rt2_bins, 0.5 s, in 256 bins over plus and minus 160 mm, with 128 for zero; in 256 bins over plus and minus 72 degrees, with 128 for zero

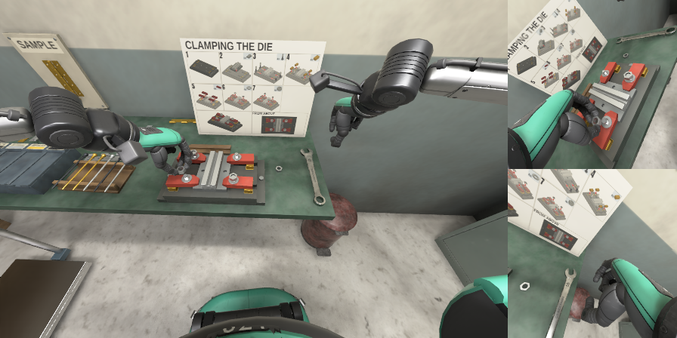R 476 -250 142, 0 0 -100, 95 -31 0, 18, tips 17 24 106, 17 70 108, 6 43 74, -10 40 66, -21 39 59. L 437 151 103, 1 0 -100, -80 60 0, 11, tips 14 -34 124, 24 -62 125, 6 -58 125, -10 -42 56, -22 -42 51. Base. Camera 143 -8 428, 64 -7 -76, -9 -100 1

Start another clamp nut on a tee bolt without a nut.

0 128 128 128 128 128 128 207 128 128 128 128 128 128 128 128 128 128 128 128 128 128 128 122 123 123 128 127 128 255 128 128 128 128 128 128 128 128 128 128 128 128 128 128 128 128 128 128
